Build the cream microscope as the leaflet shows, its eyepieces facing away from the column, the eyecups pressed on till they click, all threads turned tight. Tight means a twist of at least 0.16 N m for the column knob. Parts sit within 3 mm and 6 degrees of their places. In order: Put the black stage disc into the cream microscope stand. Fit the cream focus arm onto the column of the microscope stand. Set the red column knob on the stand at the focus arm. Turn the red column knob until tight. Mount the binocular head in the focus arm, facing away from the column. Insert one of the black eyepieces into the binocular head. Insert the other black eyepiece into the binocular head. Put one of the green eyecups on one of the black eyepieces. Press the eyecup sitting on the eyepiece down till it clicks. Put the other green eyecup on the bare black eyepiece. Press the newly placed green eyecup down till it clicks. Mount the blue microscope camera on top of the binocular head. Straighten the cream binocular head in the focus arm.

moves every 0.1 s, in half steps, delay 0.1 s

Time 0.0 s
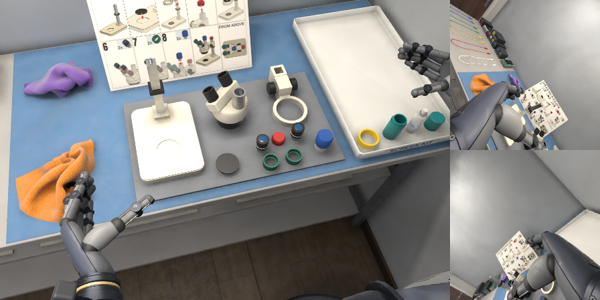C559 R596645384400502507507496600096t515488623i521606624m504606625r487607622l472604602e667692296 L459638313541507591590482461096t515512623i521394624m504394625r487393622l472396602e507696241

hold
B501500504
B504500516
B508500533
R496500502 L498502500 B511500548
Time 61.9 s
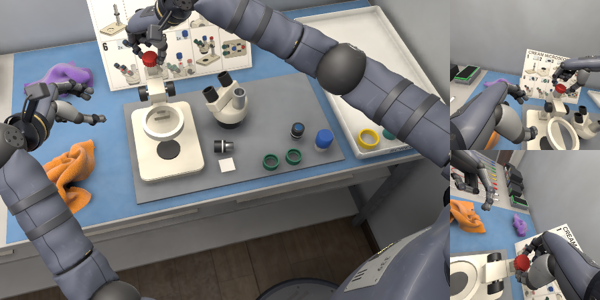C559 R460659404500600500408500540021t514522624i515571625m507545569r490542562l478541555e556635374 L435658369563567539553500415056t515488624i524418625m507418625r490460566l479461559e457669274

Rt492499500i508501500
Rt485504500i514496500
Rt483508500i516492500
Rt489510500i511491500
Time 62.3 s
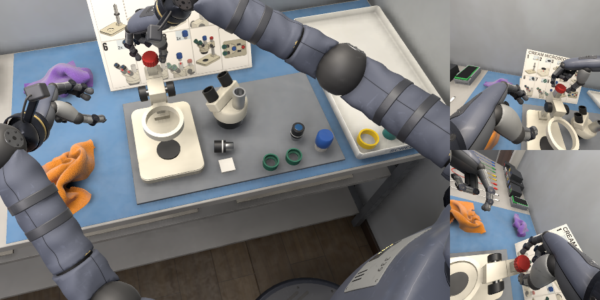C559 R460659404500600500408500540018t499524625i529569625m507545569r490542562l478541555e556635374 L435658369563567539553500415056t515488624i524418625m507418625r490460566l479461559e457669274

Rt499511499i502490499
Rt508514499i494487497
Rt512515499i491486496
R500500500t514510500i493489497
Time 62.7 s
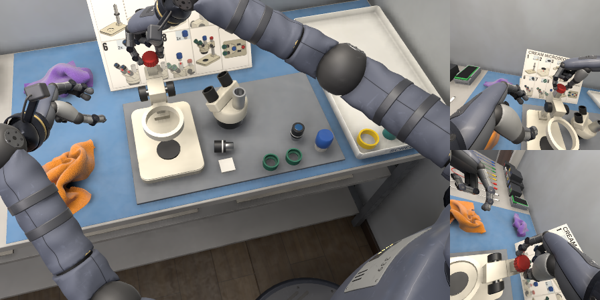C559 R461659404500600500408500540006t497532624i532561625m507545569r490542562l478541555e556635374 L435658369563567539553500415056t515488624i524418625m507418625r490460566l479461559e457669274

Ri493489497
Rt514510499i492489496
Rt514511497
Rt514512497i491489495
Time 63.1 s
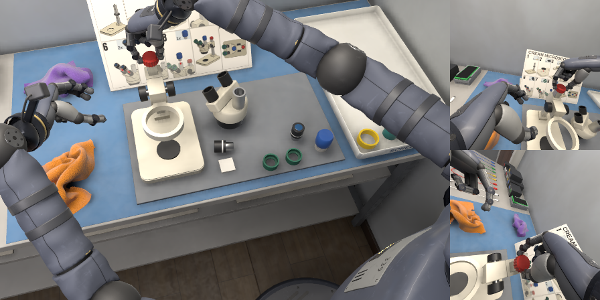C559 R460659404500600500408500540011t502528625i528564626m507545569r490542562l478541555e556635374 L435658369563567539553500415056t515488624i524418625m507418625r490460566l479461559e457669274

Rt514513496i492488495
Rt514514496i492487495
Rt512516495i494486495
Rt510517495
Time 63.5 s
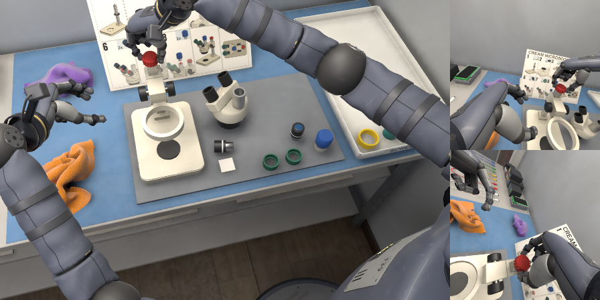C559 R460659404500600500408500540017t512524625i517568625m507545569r490542562l478541555e556635374 L435658369563567539553500415056t515488624i524418625m507418625r490460566l479461559e457669274

Rt503500499i498501500
Rt500496499i499504500
Ri500505500
Rt494498500i505502500
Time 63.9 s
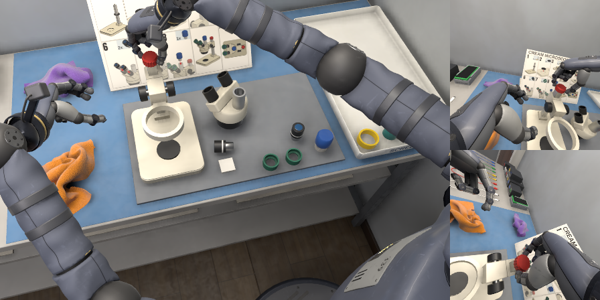C559 R460659404500600500408500540022t514521624i515572625m507545569r490542562l478541555e556635374 L435658369563567539553500415056t515488624i524418625m507418625r490460566l479461559e457669274

Rt487502500i512498500
Rt483507500i517493500
Rt485509500i514491500
Rt495510500i506491499
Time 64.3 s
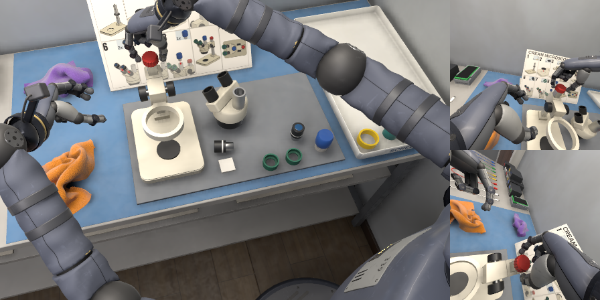C559 R460659404500600500408500540015t497526624i532567625m507545569r490542562l478541555e556635374 L435658369563567539553500415056t515488624i524418625m507418625r490460566l479461559e457669274

Rt505513500i497488498
Rt512515499i492486496
Rt514510500i492488497
hold
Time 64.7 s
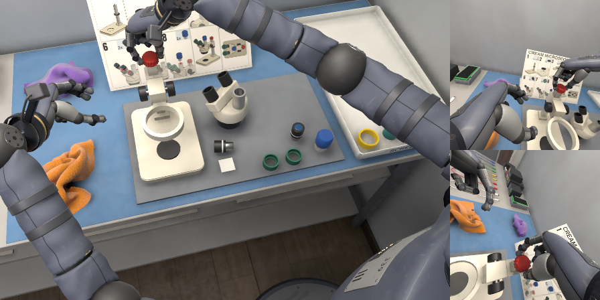C559 R461659404500600500408500540007t498532624i532561625m507545569r490542562l478541555e556635374 L435658369563567539553500415056t515488624i524418625m507418625r490460566l479461559e457669274

R500500500t513510499i492489496
Rt514511498i492489495
Rt514511497i491489495
Rt515512496i492488495
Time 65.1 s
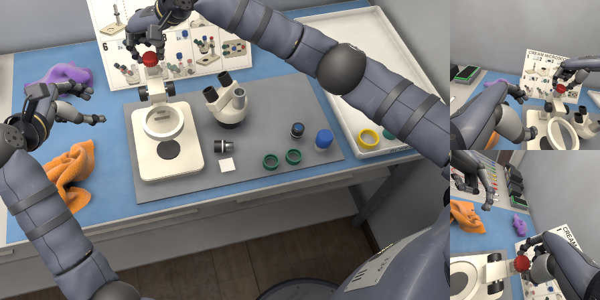C559 R460659404500600500408500540012t503528625i527565625m507545569r490542562l478541555e556635374 L435658369563567539553500415056t515488624i524418625m507418625r490460566l479461559e457669274

Rt514514496i492487495
Rt513515495i494486495
Ri495485496
Rt504500500i496501500
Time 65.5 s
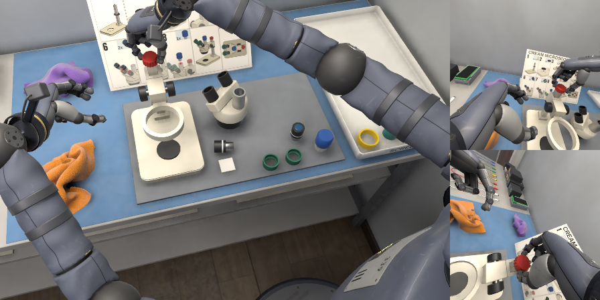C559 R460660404500600500408500540017t513524624i517568625m507545569r490542562l478541555e556635374 L435658369563567539553500415056t515488624i524418625m507418625r490460566l479461559e457669274

Rt501498500i498503500
Rt500496500i500504500
Rt497497500i503503500
Rt491500500i510500500
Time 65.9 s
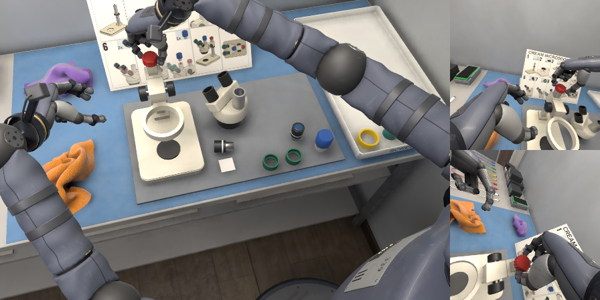C559 R460659404500600500408500540023t513521625i516573625m507545569r490542562l478541555e556635374 L435658369563567539553500415056t515488624i524418625m507418625r490460566l479461559e457669274

Rt484505500i515495500
Rt484509499i516491499
Rt490510499i509491499
Rt501511500i500490499
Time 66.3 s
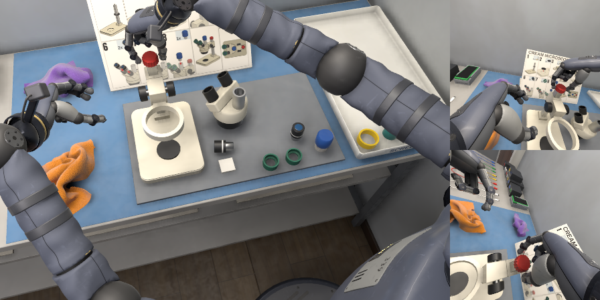C559 R461659404500600500408500540012t495528624i534565625m507545569r490542562l478541555e556635374 L435658369563567539553500415056t515488624i524418625m507418625r490460566l479461559e457669274

Rt509514500i493487498
Rt512515499i491486496
Rt514510500i493489496
Rt514509499i493489496
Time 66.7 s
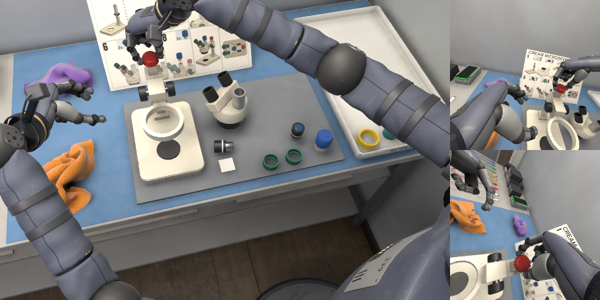C559 R461659404500600500408500540007t497532624i531562625m507545569r490542562l478541555e556635374 L435658369563567539553500415056t515488624i524418625m507418625r490460566l479461559e457669274

Rt515509499i492489496
Rt515510497i491489495
Rt515512497i491488495
Rt515514496i492488495
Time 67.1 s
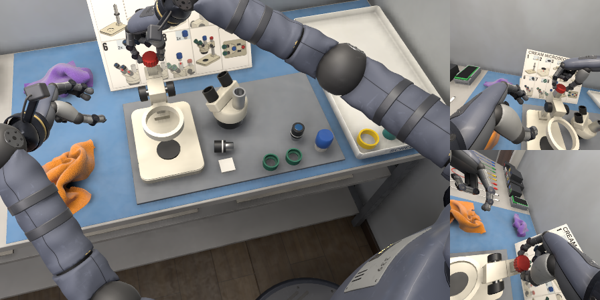C559 R460659404500600500408500540014t504526625i525566625m507545569r490542562l478541555e556635374 L435658369563567539553500415056t515488624i524418625m507418625r490460566l479461559e457669274

Rt513515496i493486495
Rt512516495i495485495
hold
Rt502499500i498501500
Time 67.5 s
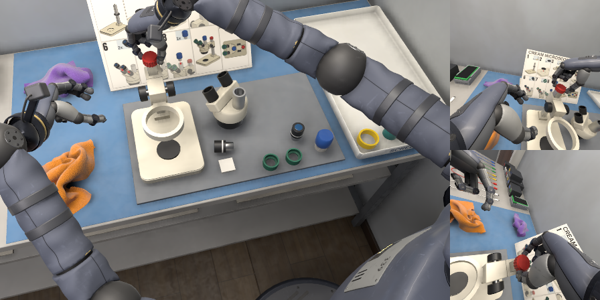C559 R461660405500600500408500540017t515524625i516569625m507545569r490542562l478541555e556635374 L435658369563567539553500415056t515488624i524418625m507418625r490460566l479461559e457669274

Rt500496500i499505500
Rt498496500i500504500
Rt493499500i506502500
Rt486503500i513497500
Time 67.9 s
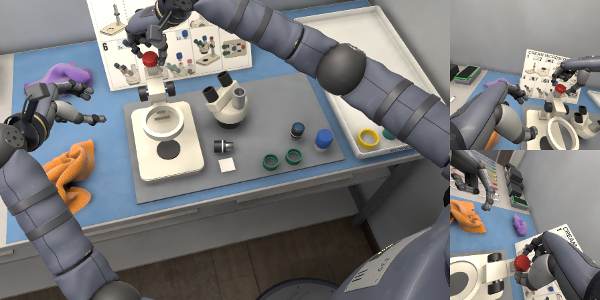C559 R460659404500600500408500540023t512520625i517573625m507545569r490542562l478541555e556635374 L435658369563567539553500415056t515488624i524418625m507418625r490460566l479461559e457669274

Rt483508500i517493500
Rt487510499i513491499
Rt496511499i504490499
Rt506513499i495487498
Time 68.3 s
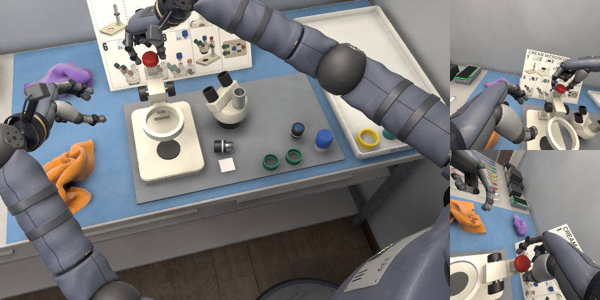C559 R461659404500600500408500540009t495530624i534564625m507545569r490542562l478541555e556635374 L435658369563567539553500415056t515488624i524418625m507418625r490460566l479461559e457669274

Rt512514499i491485496
Rt514510500i492489497
hold
Rt514509499i493489496
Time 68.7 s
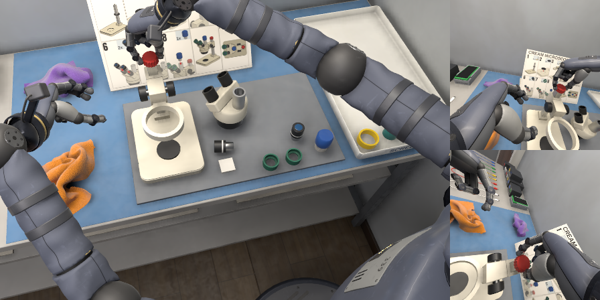C559 R460659404500600500408500540008t499531625i530563626m507545569r490542562l478541555e556635374 L435658369563567539553500415056t515488624i524418625m507418625r490460566l479461559e457669274

Rt514510498i492489495
Rt515511497i491489495
Rt515512496i491488495
Rt515514496i493487495
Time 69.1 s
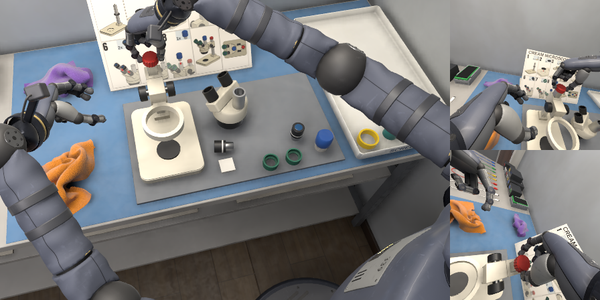C559 R460659404500600500408500540015t505526625i523567625m507545569r490542562l478541555e556635374 L435658369563567539553500415056t515488624i524418625m507418625r490460566l479461559e457669274

Rt513516495i494486495
Rt511517496
Rt503500500i496501500
Rt501497500i499503500
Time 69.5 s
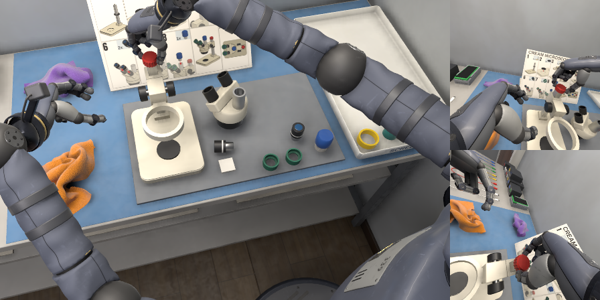C559 R461660404500600500408500540018t515524625i515569625m507545569r490542562l478541555e556636374 L435658369563567539553500415056t515488624i524418625m507418625r490460566l479461559e457669274

Rt500496499i500504500
Rt496498499i504502500
Rt489501500i511499500
Rt483506500i516494500
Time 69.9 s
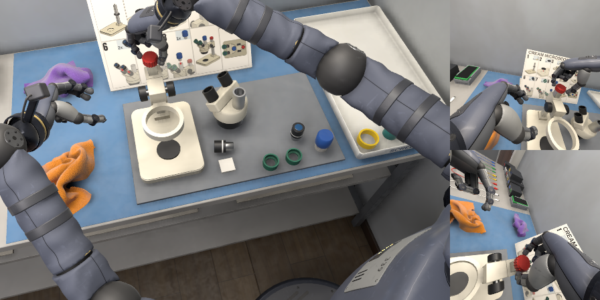C559 R460659404500600500408500540023t510521624i520573625m507545569r490542562l478541555e556635374 L435658369563567539553500415056t515488624i524418625m507418625r490460566l479461559e457669274

Rt484509500i515491500
Rt492510500i507491500
Rt503512500i498489498
Rt511515499i492486496
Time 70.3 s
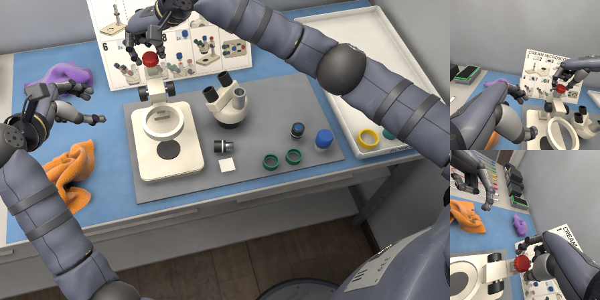C559 R461659404500600500408500540007t496531624i533562625m507545569r490542562l478541555e556635374 L435658369563567539553500415056t515488624i524418625m507418625r490460566l479461559e457669274

Rt512514498i491486495
Rt514509500i493489497
R500500500t514509499i493489496
Rt514509499i492489496
